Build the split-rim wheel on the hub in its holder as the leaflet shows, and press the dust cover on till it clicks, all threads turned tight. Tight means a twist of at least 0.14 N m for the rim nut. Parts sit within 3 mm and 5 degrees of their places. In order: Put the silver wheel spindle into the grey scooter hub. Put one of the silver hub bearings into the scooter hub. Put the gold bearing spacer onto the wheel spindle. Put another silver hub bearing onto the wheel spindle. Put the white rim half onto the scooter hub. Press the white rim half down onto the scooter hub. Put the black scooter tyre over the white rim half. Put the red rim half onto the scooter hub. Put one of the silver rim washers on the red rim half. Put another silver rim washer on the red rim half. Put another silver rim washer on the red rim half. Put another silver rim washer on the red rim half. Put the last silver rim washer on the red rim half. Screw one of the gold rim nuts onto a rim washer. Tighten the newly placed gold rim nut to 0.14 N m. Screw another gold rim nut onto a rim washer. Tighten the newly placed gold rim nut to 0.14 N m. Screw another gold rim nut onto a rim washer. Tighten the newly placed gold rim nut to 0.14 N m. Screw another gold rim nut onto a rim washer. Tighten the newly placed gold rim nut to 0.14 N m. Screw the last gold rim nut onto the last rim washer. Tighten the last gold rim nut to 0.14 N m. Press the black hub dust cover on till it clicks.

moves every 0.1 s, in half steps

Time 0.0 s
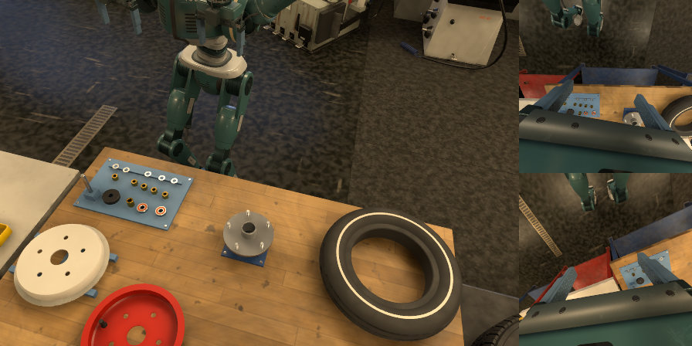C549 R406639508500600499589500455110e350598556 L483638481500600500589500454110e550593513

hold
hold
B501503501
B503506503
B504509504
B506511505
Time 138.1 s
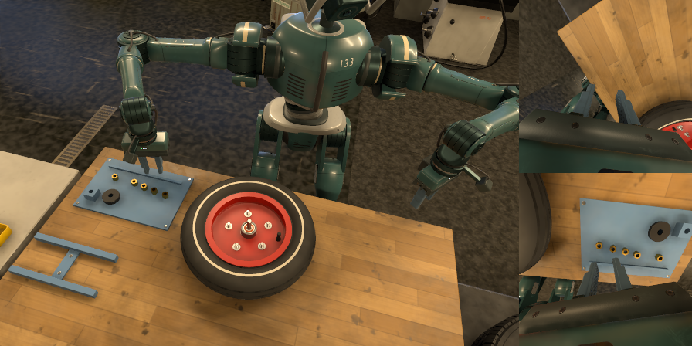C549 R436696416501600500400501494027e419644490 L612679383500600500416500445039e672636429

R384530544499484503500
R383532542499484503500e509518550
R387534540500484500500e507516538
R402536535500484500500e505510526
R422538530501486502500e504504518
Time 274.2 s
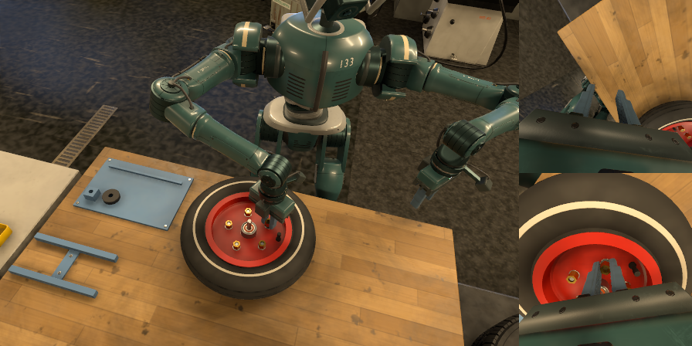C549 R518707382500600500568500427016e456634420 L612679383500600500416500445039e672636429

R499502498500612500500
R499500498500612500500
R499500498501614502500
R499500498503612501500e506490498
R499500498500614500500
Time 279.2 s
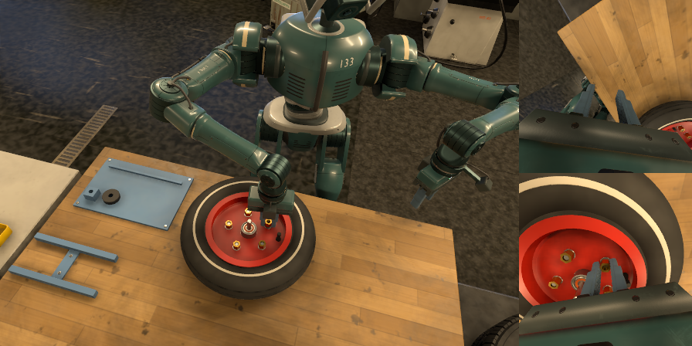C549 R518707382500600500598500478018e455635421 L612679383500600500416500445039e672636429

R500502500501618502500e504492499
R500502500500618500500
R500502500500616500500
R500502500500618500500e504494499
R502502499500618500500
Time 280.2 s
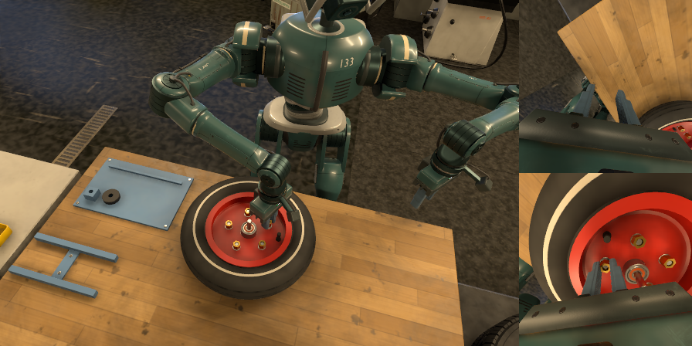C549 R518707382500600500426500433016e457632420 L612679383500600500416500445039e672636429

R500502500500616500500e504486501
R500502500500616500500
R500502500501616502500
R500502500501618502500
R500502500500620500500
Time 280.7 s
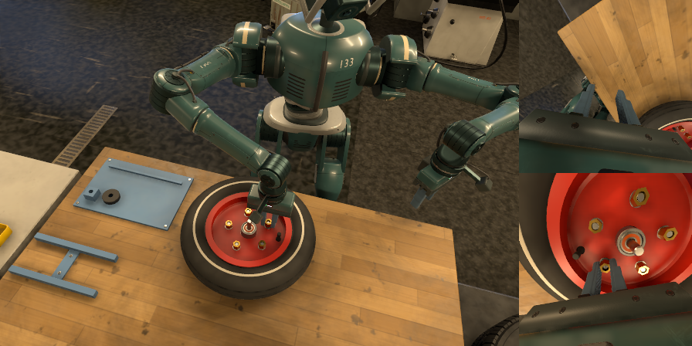C549 R518707382500600500406500535016e457629421 L612679383500600500416500445039e672636429

R500502500500616500500
R500502500503616501500e506484500
R500502500503616501500
R500502500501610502500
R500502500500568500500
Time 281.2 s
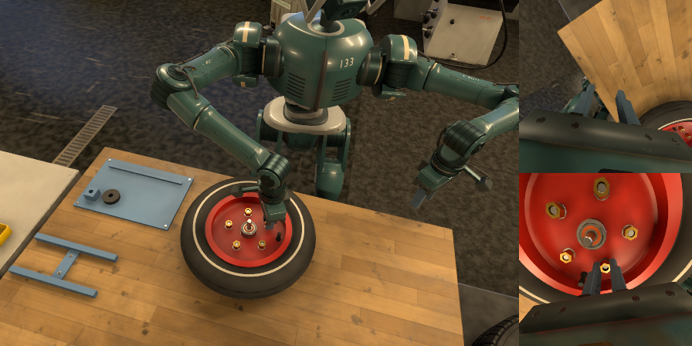C549 R518707382500600500476500597016e459626420 L612679383500600500416500445039e672636429

hold
R500502500500504500500
hold
hold
R500502500500450500510
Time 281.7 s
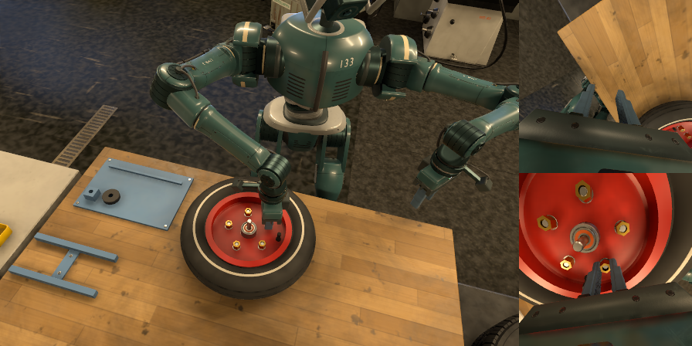C549 R518707382500600500497500600016e459626421 L612679383500600500416500445039e672636429

R500500500500402500508
R500500500500384500500
R499498498499382498500e497510499
R500500500499382498500
R502500499499382498500
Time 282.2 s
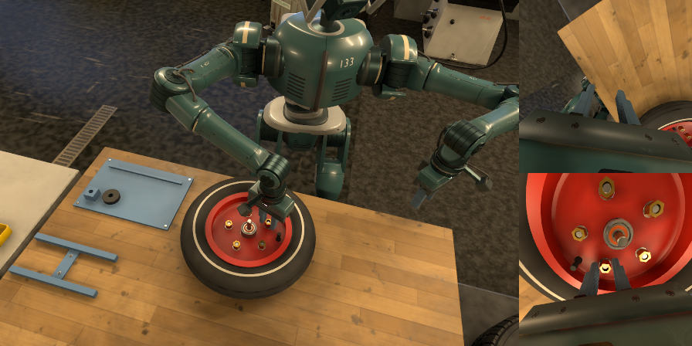C549 R518707382500600500420500560024e457629421 L612679383500600500416500445039e672636429

R500500500500382500500
R500500500500384500500e498504501
R500500500499384498500
R500500500499384498500
R500500500500384500500
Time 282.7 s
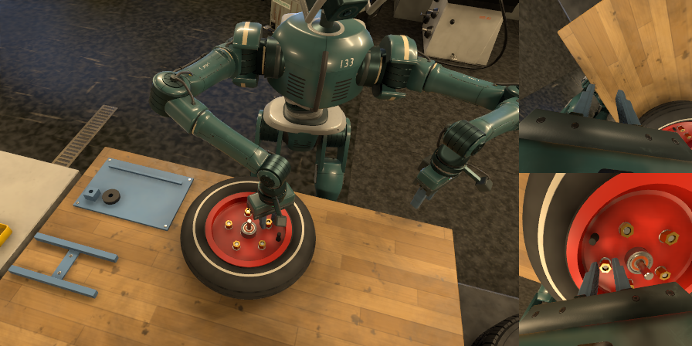C549 R518707382500600500415500447024e457631421 L612679383500600500416500445039e672636429

R500500500498382501500
R500500500499384498500e498504501
R500500500499382498500
R499500498499382498500
R500500500500382500500
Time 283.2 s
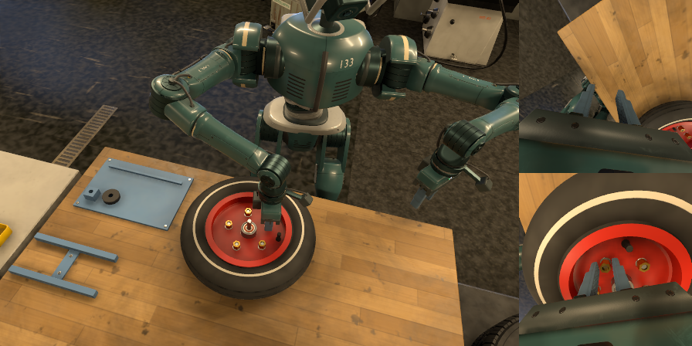C549 R518707382500600500508500400024e456634421 L612679383500600500416500445039e672636429

R500500500500384500500e500500500
R500500500500382500500
R500500500500382500500
R500502500499384498500
R500500500499384498500
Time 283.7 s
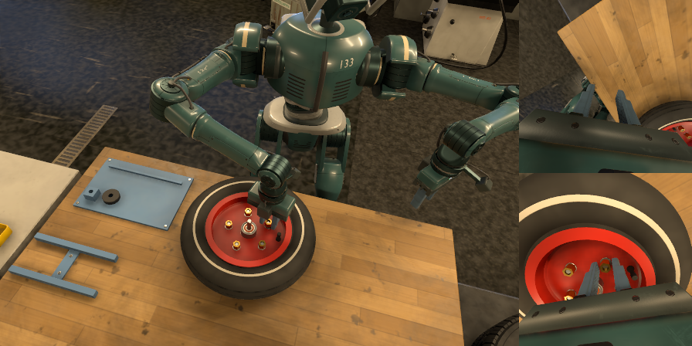C549 R518707382500600500592500461024e456635421 L612679383500600500416500445039e672636429

R500500500500382500500e500498500
R500500500500384500500
R502500499500398500489
R500500500500478500500
R500500500500568500500
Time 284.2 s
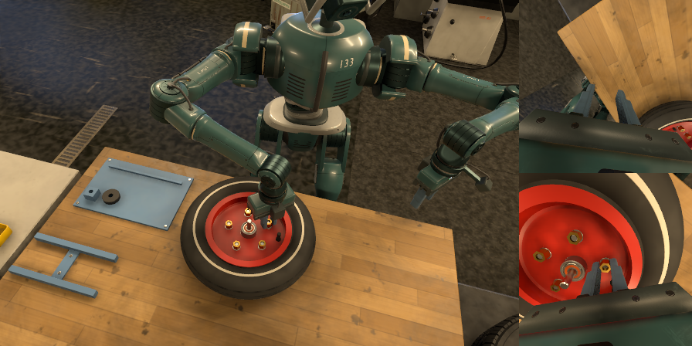C549 R518707382500600500592500539018e455636420 L612679383500600500416500445039e672636429

R500500500500610500500
R500500500501616502500e504492499
R500500500501618502500
R500500500500618500496
R500500500500618500500e502494499
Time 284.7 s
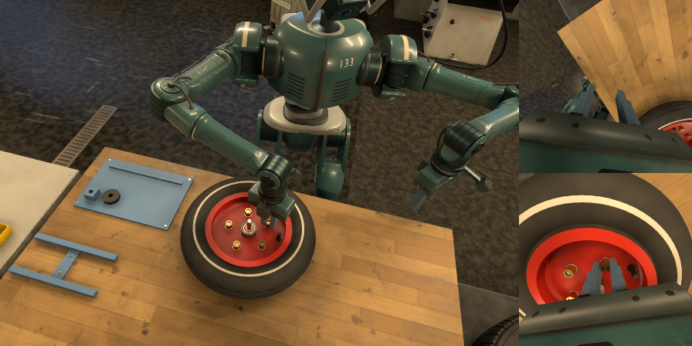C549 R518707382500600500579500438016e456635421 L612679383500600500416500445039e672636429

R500500500500616500500
R500500500500616500500
R502500499501616502500e506492498
R502500499501616502500
R502500499500618500500
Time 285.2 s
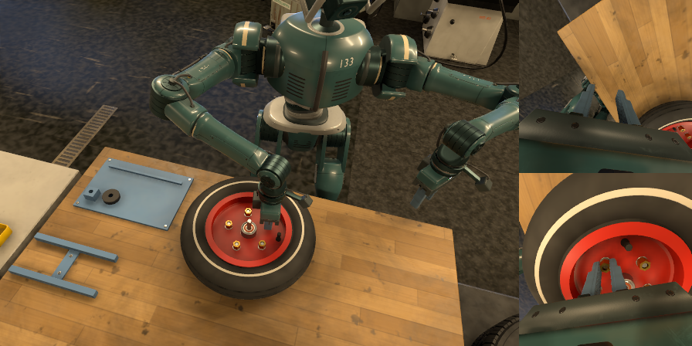C549 R518707382500600500482500402016e456633420 L612679383500600500416500445039e672636429

R502500499500618500500e501488502
R502500499500616500500
R502500499500616500500
R502500499501618502500
R501500497501618502500
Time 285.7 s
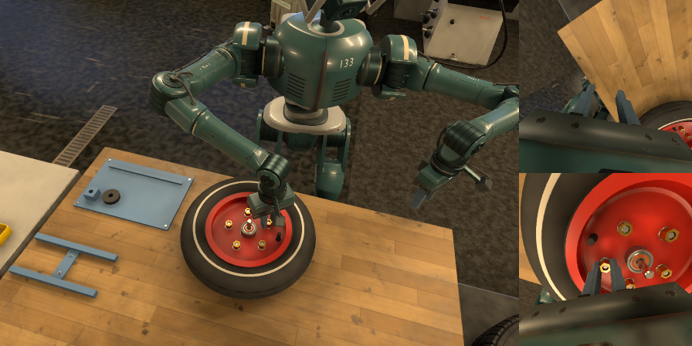C549 R518707382500600500408500460016e457631420 L612679383500600500416500445039e672636429

R499500498500616500500e503486501
R499500498500618500500
R499500498501618502500
R499500498501618502500
R499500498501616502500
